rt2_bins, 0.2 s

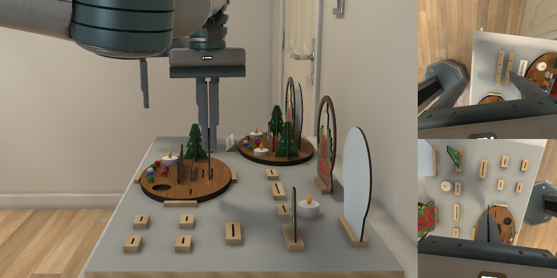R 576 -280 129, 0 0 -100, -91 42 0, 3. L 649 122 136, 0 0 -100, 98 -17 0, 128. Camera 247 -1041 343, 39 89 -24, 92 -40 -2

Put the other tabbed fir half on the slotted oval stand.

0 120 139 118 128 128 128 254 128 128 128 128 128 128 1
